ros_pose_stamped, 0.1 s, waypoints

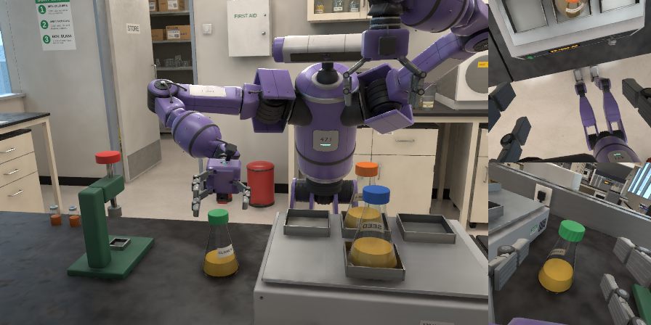R 633 -245 1032, 97 17 -17, 19 -98 8, 103. L 548 116 1250, 0 0 -100, 0 -100 0, 128. Camera 1524 -11 1390, -94 -19 -27, -18 98 -3
right_pose: {position: {x: 0.6330, y: -0.2447, z: 1.0323}, orientation: {x: -0.759, y: -0.097, z: -0.643, w: 0.031}}
right_gripper: {position: 0.1029}
left_pose: {position: {x: 0.5475, y: 0.1161, z: 1.2498}, orientation: {x: -1.000, y: 0.000, z: 0.000, w: 0.000}}
left_gripper: {position: 0.1280}

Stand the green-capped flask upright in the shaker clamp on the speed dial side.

right_pose: {position: {x: 0.6946, y: -0.2347, z: 1.0103}, orientation: {x: -0.760, y: -0.097, z: -0.642, w: 0.031}}
right_gripper: {position: 0.0836}
left_pose: {position: {x: 0.5485, y: 0.1162, z: 1.2493}, orientation: {x: -1.000, y: 0.000, z: 0.000, w: 0.000}}
